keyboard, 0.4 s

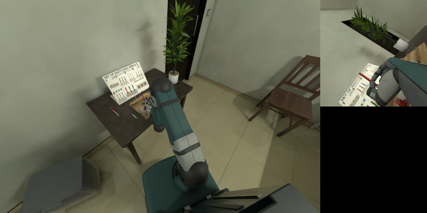R -128 571 568, -86 -25 45, 47 -5 88, 0, tips 18 37 106, 19 53 108, 7 45 65. Base. Camera 728, 0 75 66, 100 0 0

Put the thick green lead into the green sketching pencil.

> z10 thumb 0 -6 0 index -1 10 0 middle -1 0 6
